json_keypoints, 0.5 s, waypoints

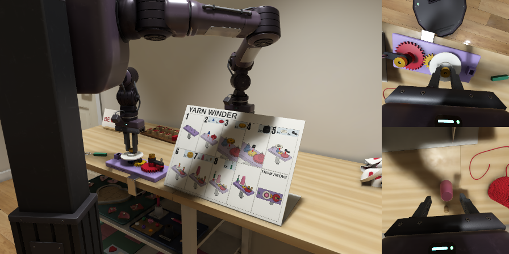R 436 -473 131, 0 0 -100, 50 86 0, 71. L 357 -48 85, 0 1 -100, 35 94 1, 24. Base. Camera -680 -385 482, 96 9 -28, 9 -100 -2
{"right": {"points": [436.2, -474.0, 250.8, 413.5, -512.6, 130.5, 459.2, -434.2, 131.0]}, "left": {"points": [357.2, -48.4, 204.8, 364.9, -27.0, 85.0, 349.4, -68.1, 84.7]}, "base": [0.0, 0.0, 0.000]}

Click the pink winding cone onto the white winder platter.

{"right": {"points": [436.5, -474.3, 251.3, 413.8, -512.9, 131.1, 459.5, -434.4, 131.5]}, "left": {"points": [357.7, -49.3, 205.1, 377.1, -48.0, 85.2, 339.1, -50.3, 85.0]}, "base": [0.0, -0.1, 0.000]}
